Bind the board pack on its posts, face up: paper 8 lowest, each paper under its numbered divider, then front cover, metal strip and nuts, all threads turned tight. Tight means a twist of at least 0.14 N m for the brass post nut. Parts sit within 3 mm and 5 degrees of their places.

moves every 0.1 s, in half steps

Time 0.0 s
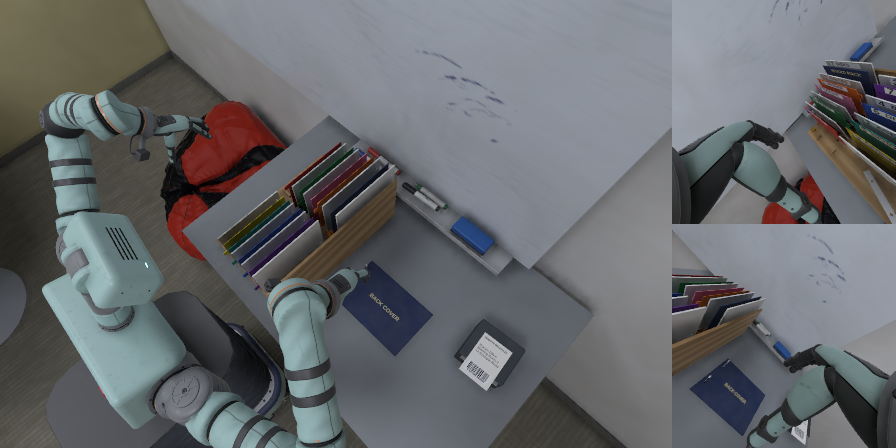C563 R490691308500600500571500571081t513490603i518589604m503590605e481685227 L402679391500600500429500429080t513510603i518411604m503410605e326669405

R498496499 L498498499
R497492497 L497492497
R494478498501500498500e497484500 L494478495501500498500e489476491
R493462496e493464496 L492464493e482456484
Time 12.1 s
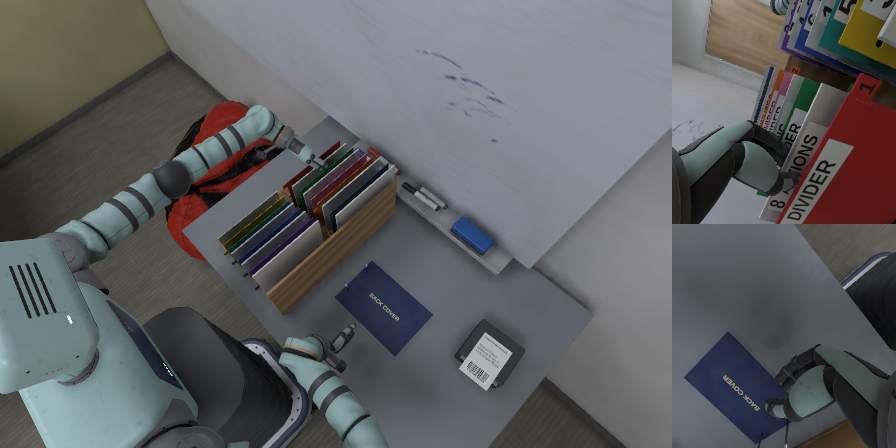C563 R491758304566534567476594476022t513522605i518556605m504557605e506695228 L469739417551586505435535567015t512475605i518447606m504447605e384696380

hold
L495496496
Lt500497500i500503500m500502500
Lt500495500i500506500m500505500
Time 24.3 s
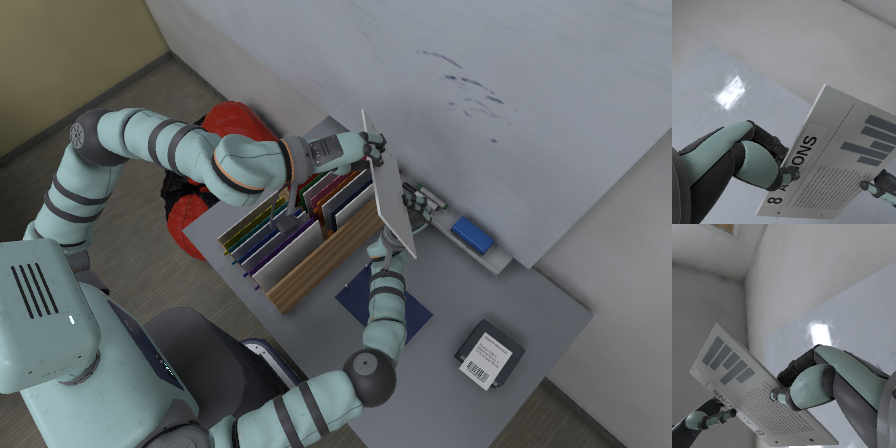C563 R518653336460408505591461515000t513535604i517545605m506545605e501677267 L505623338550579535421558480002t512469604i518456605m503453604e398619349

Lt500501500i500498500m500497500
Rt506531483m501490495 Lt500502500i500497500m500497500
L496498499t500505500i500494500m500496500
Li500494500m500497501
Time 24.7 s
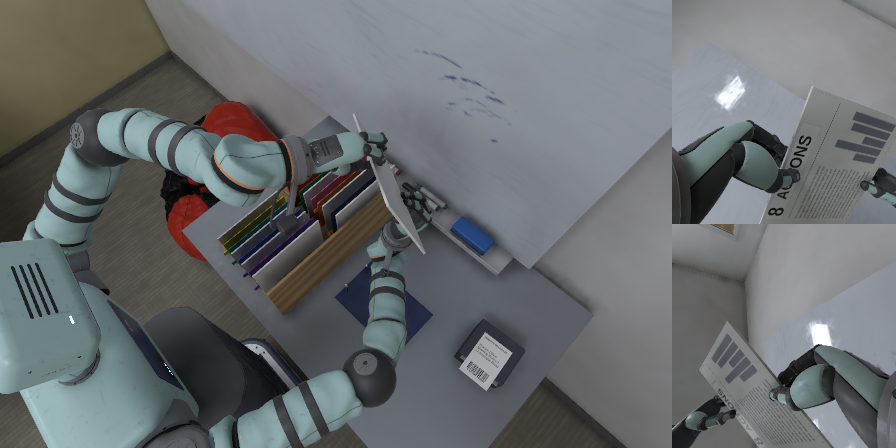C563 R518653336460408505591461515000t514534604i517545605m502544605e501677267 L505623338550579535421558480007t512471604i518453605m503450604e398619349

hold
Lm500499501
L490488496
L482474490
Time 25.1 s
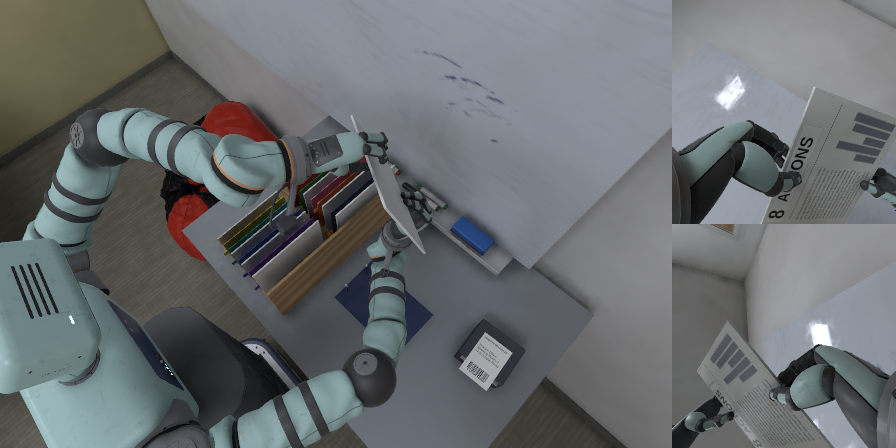C563 R518653336460408505591461515000t514534604i517545605m502544605e501677267 L505623338550579535421558480014t512475604i518448605m503447605e398618349

R493506496499498504500t504531482m502491495 L473474492500502500500
R487524491498496514500 L465484504502506501500
R482546487495492527500 L463514527502516504500
R478568483493488542500 L468560557503526508500
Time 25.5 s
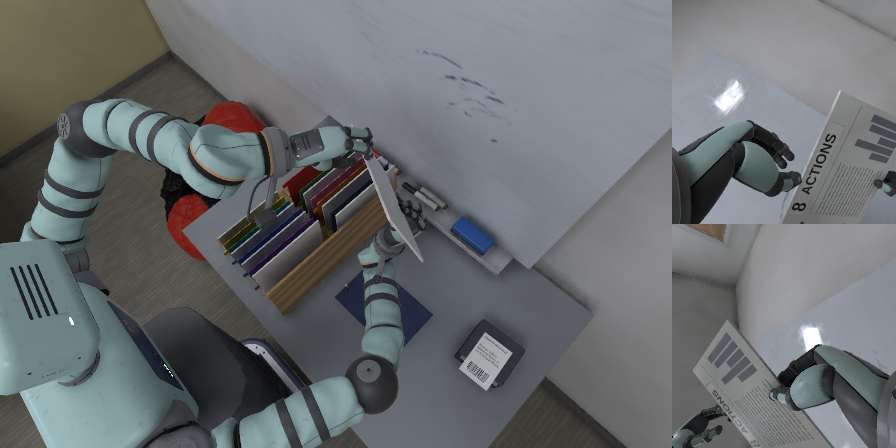C563 R517657335467406506593469517000t514535604i517545605m505544605e502680264 L499620337551579534420558484014t512475604i518448605m503447605e393618354

R473584482492486549500 L474592578505530510500
R473588479489484549500e502548470 L476604585505532510500e458570591
R471588475486484549500e501544469 L476606582505532510500e457572579
R471588472486484549500t503530483i499479489m498489494e498546466 L476606580506532508500e459576568
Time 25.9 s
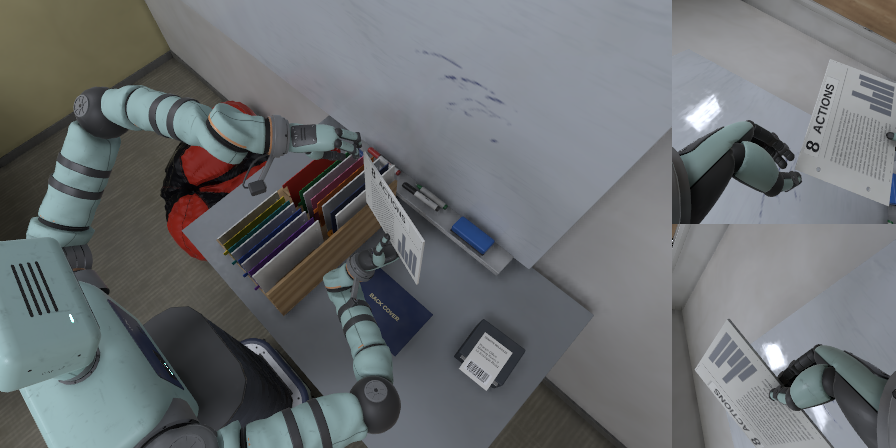C563 R513676331503401512595507529000t514535604i517545605m506544605e503690256 L494641354552582525415552505014t512475604i518448605m503447605e383632374

R473588471483484549500e498546466 L475606577506532508500
R473588473482484548500m500490495e498540466 L477606578508532509500
R474590475480486547500m503493496e496534468 L478608579509532508500
R477590475479486545500e498524466 L480608578508530507500
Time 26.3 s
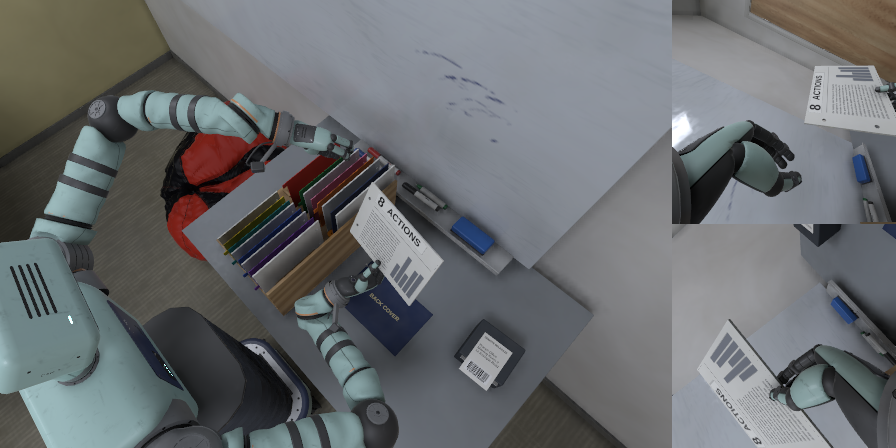C563 R508700325541414530578550536000t513535604i517546605m502544605e503700248 L489668374552584516417546531014t512475604i518448605m503447605e375649385

R478592473476484546500 L479610575509530505500
R477592472475484544500m501490495 L479610575512532505500
R477592472473486543500 L479610575512532505500
R478592473470486543500e507492477 L479610572510530504500
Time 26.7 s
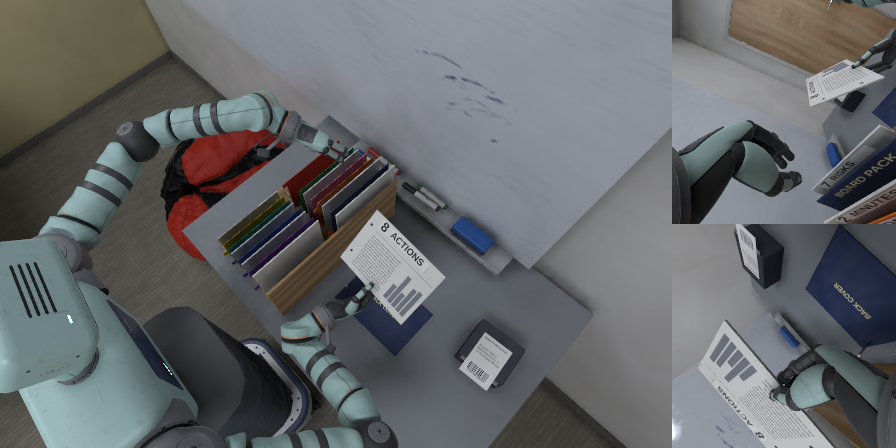C563 R504720321560436548555577533000t513535604i518545605m502545605e503703239 L485690389551585510423540550014t512475604i518448605m503447605e375673388

R480594474469484542500e509482484 L482606564510526504500
R483592477469484539500e509480487 L485598553510522504500
R486584480474488530500e505488494 L488578535506516502500
R491572486483492520500 L494552513
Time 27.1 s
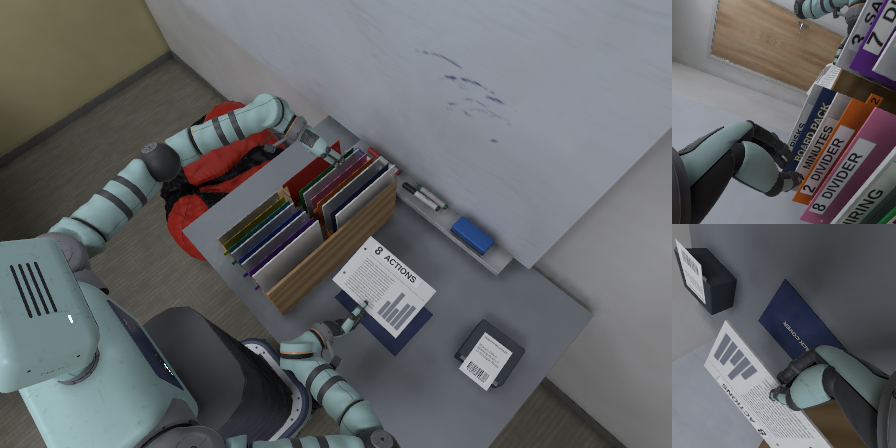C563 R500745316568473568523596515000t513535604i518545605m501544605e504700236 L482715403551586505435535567014t512475604i518448605m503447605e382686384

R494554492491496511500 L496526502
R495534496496498505500 L497506500
R498518499
hold
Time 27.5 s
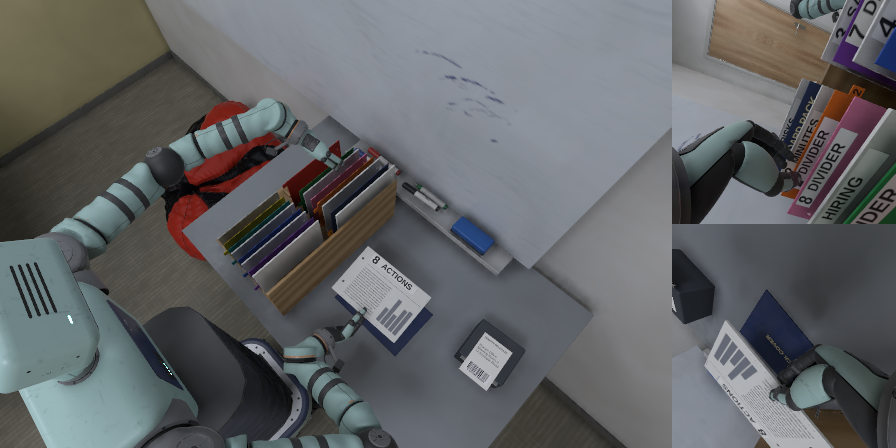C563 R499754315568479571518598511000t513535604i518545605m501544605e503703237 L482719404551586505435535567014t512475604i518448605m503447605e383688383

hold
R498496499
Rt502530483
hold
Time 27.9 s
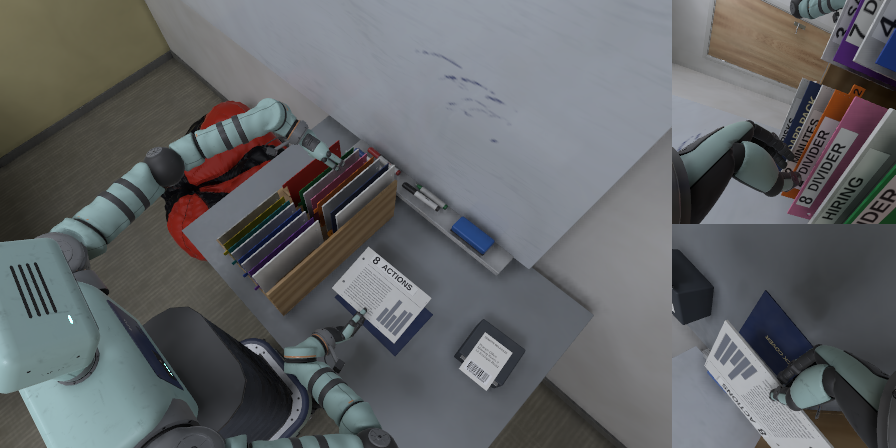C563 R499755315568480571518598511000t513535604i518545605m501544605e503703237 L482719404551586505435535567014t512475604i518448605m503447605e383688383

hold
R500494500 L498494496
L500494494
R501496498 L498496496
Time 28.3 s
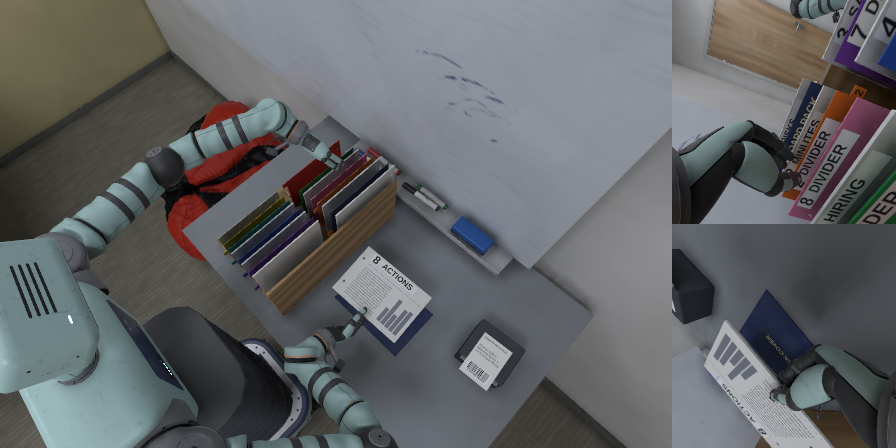C563 R499755315568480571518598511000t513535604i518545605m501544605e503702237 L482719403551586505435534567014t512475604i518448605m503447605e383688383

hold
hold
R497498500497502500500 L498510496
R496500499493502499500 L501524493
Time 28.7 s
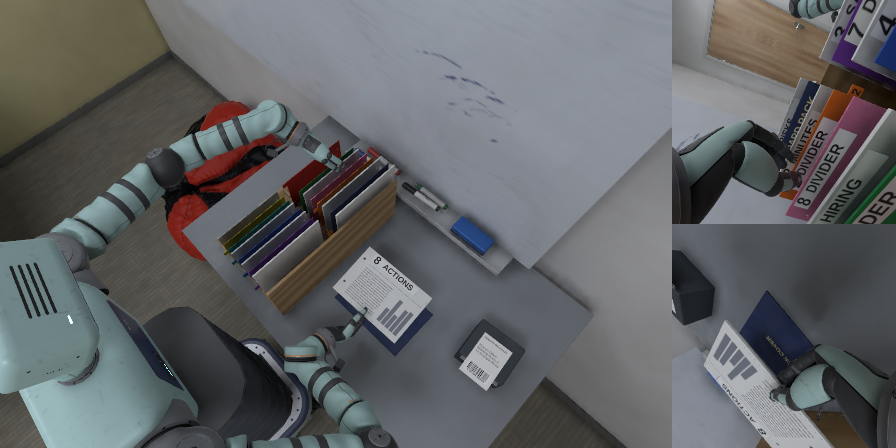C563 R500755315568481570518598509000t513535604i518545605m501544605e503702237 L482721403551586505434535567014t512475604i518448605m503447605e383688383

R497502497489502501500 L502532491
R497504500487504502500 L504532490
R497506500485504502500 L504528493
R496504499485504502500 L501524493
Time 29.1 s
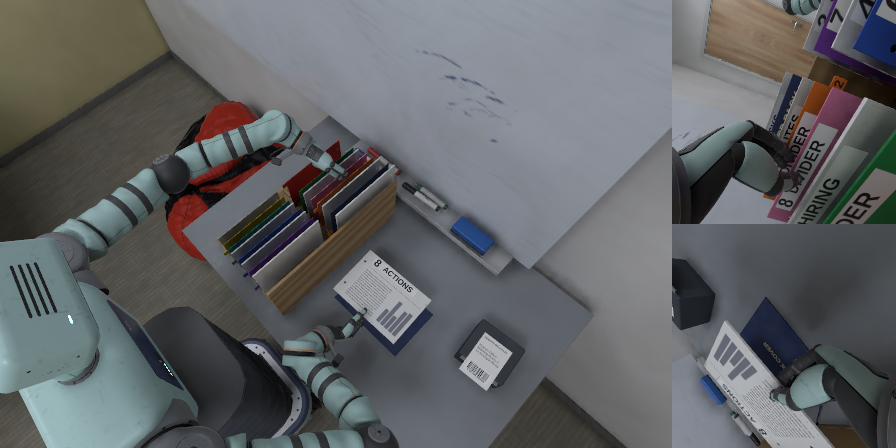C563 R499757315570490570516599498000t513535604i518545605m501544605e503702239 L483728402551586505435535567014t512475604i518448605m503447605e385692381

R497502497489504501500 L498520496
R498500499492502501500 L498514496
L498506496m501499500
Rt501530483i498478488m503490494
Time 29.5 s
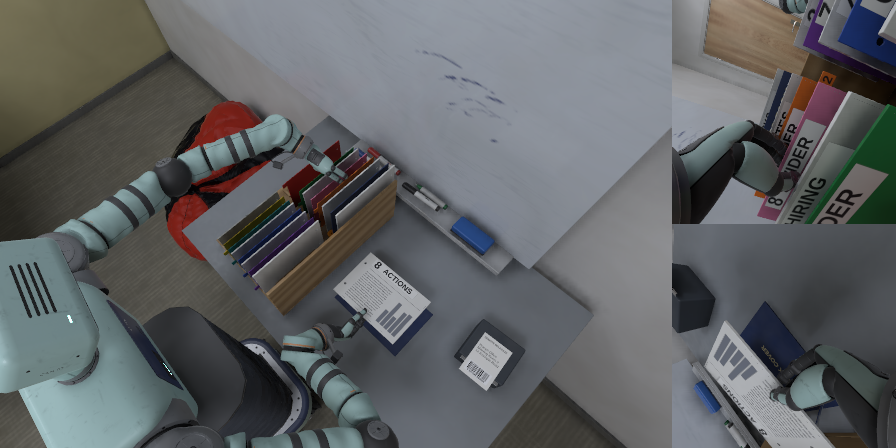C563 R499758315571494570515599493000t513535604i518545605m501544605e503702240 L483732402551586505435535567014t512475604i518448605m503448605e385694380

hold
Lt501498500i499502500m500502500
Lt501495500i499505500m500504500
Rm499490495 Li500505500m500504500
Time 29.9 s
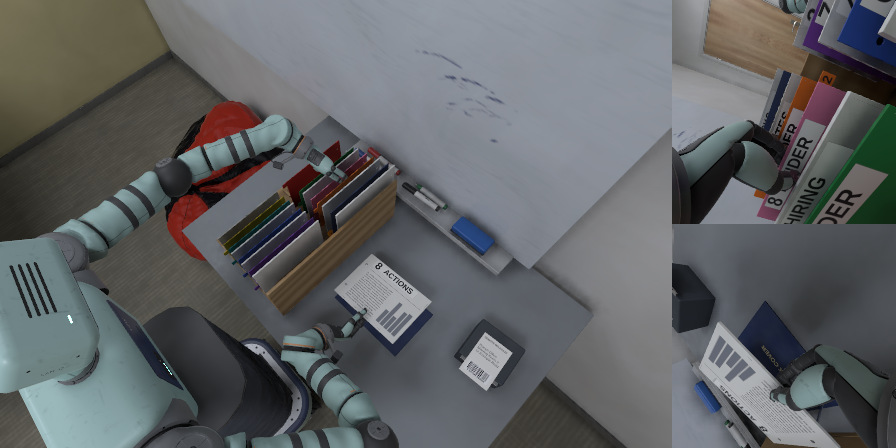C563 R499758315571494570516599493000t513535604i518545605m505545605e503702240 L484732402551586505435535567011t513473604i518449605m504450605e385694380

R498498499 Lt500496500i500505500m500505500
Lt500496500i500505500m500505500
Lt500496500i500505500m500505500
Lt499500500m500501500
